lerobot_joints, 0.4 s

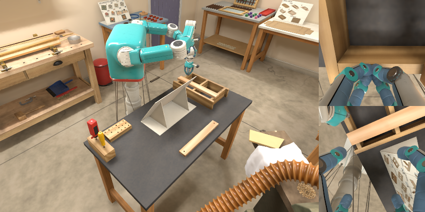R joints 97 26 -65 81 -82 100 7, 442 -10 348, 0 0 -100, -36 -93 0, 92, tips 0 -53 123, 53 0 123, 0 53 123, -53 0 123. L joints 75 35 -84 82 -98 74 -25, 490 131 96, 2 0 -100, 2 -100 0, 0, tips 0 6 124, 6 0 124, 0 -7 124, -8 0 124. Torso joints 495. Base. Camera 240 -1417 1033, 0 76 -65, 100 1 1
{"right_j1.pos": 97.4, "right_j2.pos": 25.5, "right_j3.pos": -64.9, "right_j4.pos": 81.0, "right_j5.pos": -82.2, "right_j6.pos": 100.0, "right_j7.pos": 7.5, "right_grip.pos": 73, "right_thumb_x.pos": 0.0, "right_thumb_y.pos": -52.8, "right_thumb_z.pos": 123.4, "right_index_x.pos": 52.9, "right_index_y.pos": 0.0, "right_index_z.pos": 122.9, "right_middle_x.pos": 0.0, "right_middle_y.pos": 52.9, "right_middle_z.pos": 123.1, "right_ring_x.pos": -53.0, "right_ring_y.pos": 0.0, "right_ring_z.pos": 123.0, "left_j1.pos": 75.2, "left_j2.pos": 34.8, "left_j3.pos": -83.8, "left_j4.pos": 82.4, "left_j5.pos": -97.9, "left_j6.pos": 73.6, "left_j7.pos": -25.2, "left_grip.pos": 0, "left_thumb_x.pos": 0.0, "left_thumb_y.pos": 6.0, "left_thumb_z.pos": 124.0, "left_index_x.pos": 5.6, "left_index_y.pos": 0.0, "left_index_z.pos": 123.7, "left_middle_x.pos": 0.0, "left_middle_y.pos": -6.9, "left_middle_z.pos": 123.7, "left_ring_x.pos": -7.5, "left_ring_y.pos": 0.0, "left_ring_z.pos": 124.0, "t1.pos": 495.1, "forward.pos": 0.0, "left.pos": 0.0, "turn_left.pos": 0.0}

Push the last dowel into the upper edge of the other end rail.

{"right_j1.pos": 97.5, "right_j2.pos": 25.2, "right_j3.pos": -65.0, "right_j4.pos": 80.0, "right_j5.pos": -82.2, "right_j6.pos": 100.1, "right_j7.pos": 6.8, "right_grip.pos": 73, "right_thumb_x.pos": 0.0, "right_thumb_y.pos": -52.8, "right_thumb_z.pos": 123.4, "right_index_x.pos": 52.6, "right_index_y.pos": 0.0, "right_index_z.pos": 122.9, "right_middle_x.pos": 0.0, "right_middle_y.pos": 52.7, "right_middle_z.pos": 123.1, "right_ring_x.pos": -53.5, "right_ring_y.pos": 0.0, "right_ring_z.pos": 122.9, "left_j1.pos": 73.3, "left_j2.pos": 33.4, "left_j3.pos": -85.0, "left_j4.pos": 79.8, "left_j5.pos": -98.7, "left_j6.pos": 72.2, "left_j7.pos": -26.4, "left_grip.pos": 0, "left_thumb_x.pos": 0.0, "left_thumb_y.pos": -2.6, "left_thumb_z.pos": 119.8, "left_index_x.pos": -6.3, "left_index_y.pos": 0.0, "left_index_z.pos": 117.3, "left_middle_x.pos": 0.0, "left_middle_y.pos": 4.1, "left_middle_z.pos": 118.4, "left_ring_x.pos": 5.0, "left_ring_y.pos": 0.0, "left_ring_z.pos": 117.7, "t1.pos": 494.2, "forward.pos": 0.0, "left.pos": 0.0, "turn_left.pos": 0.0}
